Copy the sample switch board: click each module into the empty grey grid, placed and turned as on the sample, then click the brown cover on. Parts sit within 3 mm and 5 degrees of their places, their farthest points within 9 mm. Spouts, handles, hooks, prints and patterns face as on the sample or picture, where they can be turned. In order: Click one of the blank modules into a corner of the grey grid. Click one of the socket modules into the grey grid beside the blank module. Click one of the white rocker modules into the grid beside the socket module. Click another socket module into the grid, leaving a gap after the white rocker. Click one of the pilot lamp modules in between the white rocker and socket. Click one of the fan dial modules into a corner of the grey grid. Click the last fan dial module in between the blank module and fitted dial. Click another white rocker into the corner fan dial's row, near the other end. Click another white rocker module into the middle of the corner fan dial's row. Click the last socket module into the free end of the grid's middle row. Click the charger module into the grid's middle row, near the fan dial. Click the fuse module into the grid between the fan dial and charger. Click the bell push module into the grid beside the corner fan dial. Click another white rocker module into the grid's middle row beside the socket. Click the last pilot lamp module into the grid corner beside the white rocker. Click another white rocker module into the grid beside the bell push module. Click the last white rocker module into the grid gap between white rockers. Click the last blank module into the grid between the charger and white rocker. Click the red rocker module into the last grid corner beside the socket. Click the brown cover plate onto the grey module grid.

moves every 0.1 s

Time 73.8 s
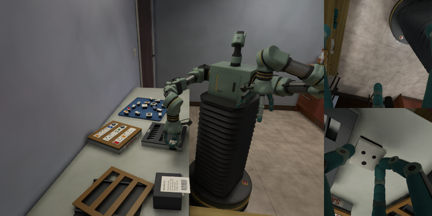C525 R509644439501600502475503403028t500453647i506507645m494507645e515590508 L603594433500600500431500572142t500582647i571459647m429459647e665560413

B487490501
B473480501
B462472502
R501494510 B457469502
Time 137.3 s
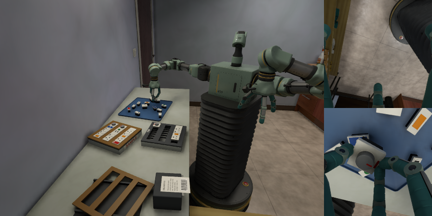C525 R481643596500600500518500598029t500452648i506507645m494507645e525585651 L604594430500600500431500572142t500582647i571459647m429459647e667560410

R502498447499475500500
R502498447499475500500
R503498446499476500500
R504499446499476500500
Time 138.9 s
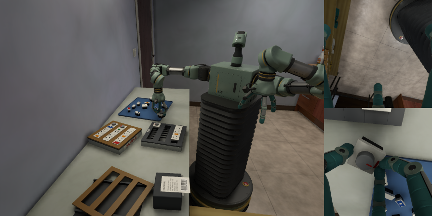C525 R491643529502600498421503561029t500452648i506507645m494507645e487585601 L604594430500600500431500572142t500582647i571459647m429459647e667560410

R517500449499476500500
R517500450499476500500
R516500452499477500500
R514500459499480500500
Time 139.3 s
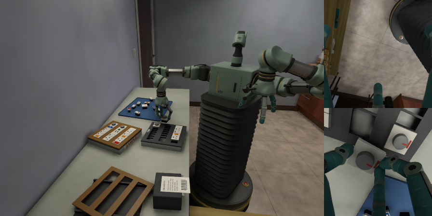C525 R497644513503600498408503538029t500452648i506507645m494507645e484585584 L604594430500600500431500572142t500582647i571459647m429459647e667560410

R511500468499484500500
R507500481
hold
hold
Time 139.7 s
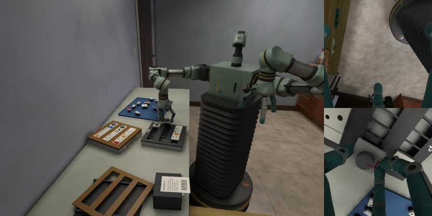C525 R499644505503600498403503525029t500452648i506507645m494507645e483585575 L604594430500600500431500572142t500582647i571459647m429459647e667560410

hold
hold
hold
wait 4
R500506502500499501500
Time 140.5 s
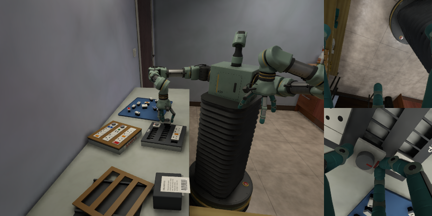C525 R499644504503600498403503525029t500452648i506507645m494507645e483585575 L604594430500600500431500572142t500582647i571459647m429459647e667560410

R501513502
R501518502
R501518501
R501517500
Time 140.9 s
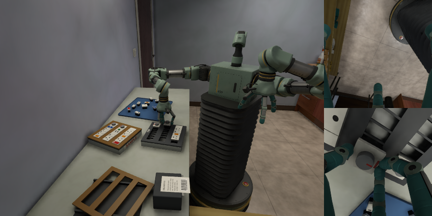C525 R499649505502600498403503524029t500452648i506507645m494507645e483587575 L604594430500600500431500572142t500582647i571459647m429459647e667560410

R501515500
R501510501
R500505501
hold
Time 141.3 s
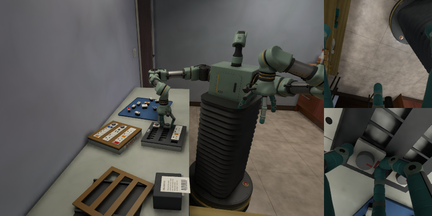C525 R499653505502600498403503524029t500452648i506507645m494507645e484590575 L604594430500600500431500572142t500582647i571459647m429459647e667560410

hold
hold
Rt500497500i504502499m496502499
Rt500477498i506504500m494504500
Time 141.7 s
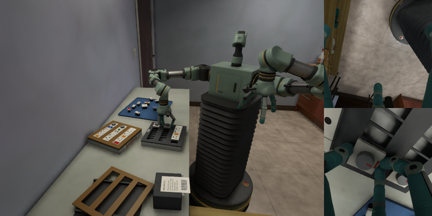C525 R499654505502600498403503524032t500449648i507508644m493508644e484590575 L604594430500600500431500572142t500582647i571459647m429459647e667560410

Ri506503499m494503499
R501499501t500478496i506503500m494503500
Rt500501499i502499501m498499501
Rt500509500i500498502m500498502
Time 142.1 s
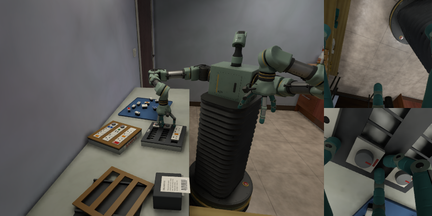C525 R499654505502600498403503524051t500433646i513510644m487510645e484590575 L604594430500600500431500572142t500582647i571459647m429459647e667560410

Rt500517501
Rt500510501
Rt500502500i499499501m501499501
Rt500496500
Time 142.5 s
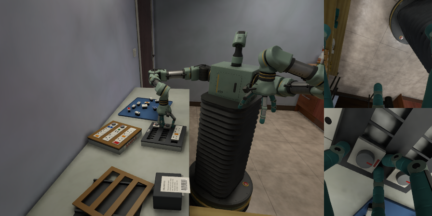C525 R499654505502600498403503524041t500444647i512508646m488508646e484590575 L604594430500600500431500572142t500582647i571459647m429459647e667560410

hold
hold
R500494501i500499500m500499500
R499489501
R500480501
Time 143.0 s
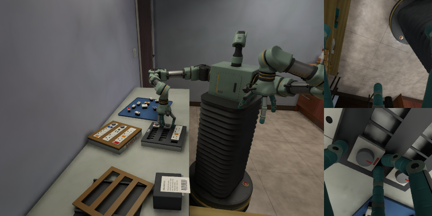C525 R499652505502600498403503524042t500442647i512508646m488507647e484589575 L604594430500600500431500572142t500582647i571459647m429459647e667560410

R503474500500500501500
R511477498501500502500
R518485496502501502500
R517493496502501502500
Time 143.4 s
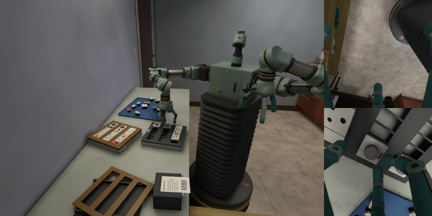C525 R502646504500600499403501525042t500442647i512507646m488507647e483585573 L604594430500600500431500572142t500582647i571459647m429459647e667560410

hold
hold
hold
hold
Rt500513500i495497500m505497500
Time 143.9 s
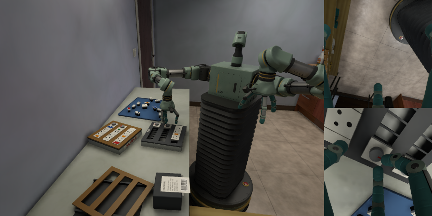C525 R504646504500600500403500525042t500442647i512507646m488507647e484585571 L604594430500600500431500572142t500582647i571459647m429459647e667560410

Rt500519501
Rt500512503i496497500
Rt500510503
Rt500511502
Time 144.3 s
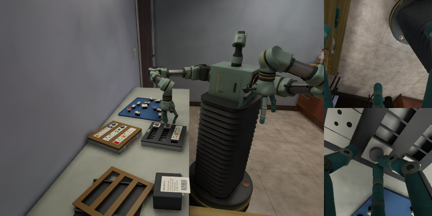C525 R504646503500600500403500525024t500458650i508504647m493504647e484585571 L604594430500600500431500572142t500582647i571459647m429459647e667560410

Rt500515500
Rt500516499
Rt500516498
Rt500516497
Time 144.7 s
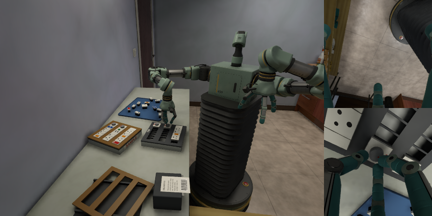C525 R504646503500600500403500525011t500477649i508504647m493504647e484585571 L604594430500600500431500572142t500582647i571459647m429459647e667560410

hold
hold
hold
R501504501
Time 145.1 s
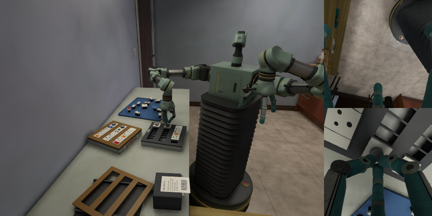C525 R504646503500600500403500525004t500488647i508504647m493504647e484585571 L604594430500600500431500572142t500582647i571459647m429459647e667560410

R501508501
R502513501
R502515501
R502518501
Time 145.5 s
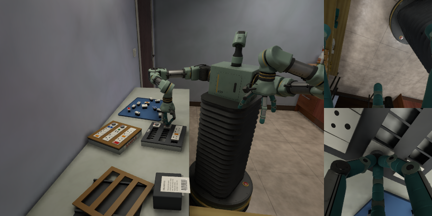C525 R504649503500600499403500525003t500488646i507504646m493504646e484587571 L604594430500600500431500572142t500582647i571459647m429459647e667560410

R502522502
R501523502i499499500m501499500
R501522502t500499501
R501522502502500499500t500498502i499498501
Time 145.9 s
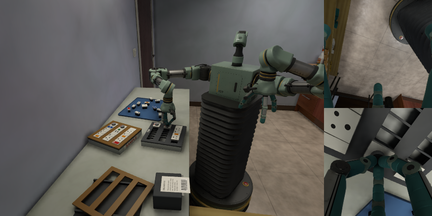C525 R505649503499600498403499525003t500489646i507505646m492506646e484588571 L605594430500600500431500572142t500582647i571459647m429459647e667560410

Rt500497503
Rt500496504
hold
R500515503
R499502503
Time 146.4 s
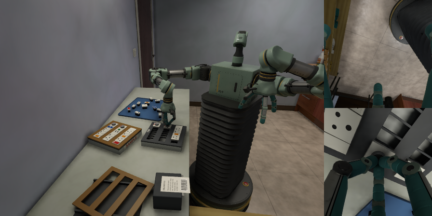C525 R505649503499600499403500525002t500491646i506506647m493506646e484587571 L605594430500600500431500572142t500582647i571459647m429459647e666560410

R493491510502501499500
R484480521501503500500t500496500
R472476534500506500500t500496498
R463478545499508501500t500500498
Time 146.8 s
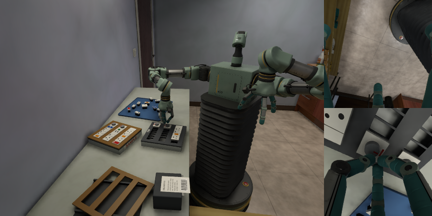C525 R500646507500600500404500528004t500486647i507504647m493504647e483584576 L604594429500600501431500572142t500582647i571459647m429459647e667560410

R457487552500509500500t500501500
R453495554500509500500t500502500
R451498553500509500500t500502500
R451499553500509500500
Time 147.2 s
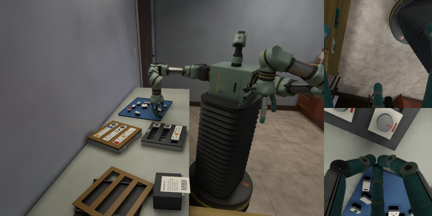C525 R486643524500600500407500537003t500488647i507503647m493504647e486582594 L605594430500600500431500572142t500582647i571459647m429459647e667560410

R451499553501509500500
R452499554501510501500
R452499554500510501500
R452499554500510501500
